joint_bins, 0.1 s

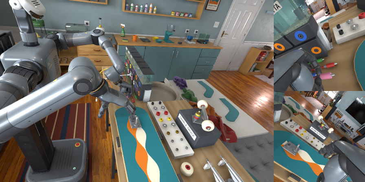R joints -20 84 49 107 -91 83 -173, 444 -421 1175, 0 0 -100, 100 0 0, 96, tips 17 -13 122, 29 106 123, 6 107 125, -18 107 121. L joints 97 33 -91 89 -116 78 -71, 562 -45 968, 4 -8 -100, -91 -42 0, 0, tips 17 -37 106, 25 -54 108, 6 -44 67, -13 -40 59. Torso joints 665. Base. Camera 393 -826 1570, 24 79 -56, 97 -21 12

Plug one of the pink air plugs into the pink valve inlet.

128 128 128 128 128 128 128 255 128 128 128 128 128 128 128 128 128 128 128 128 130 129 129 129 130 130 127 0 128 128 128 128 129 128 128 128 127 128 128 128 128 128 128 128
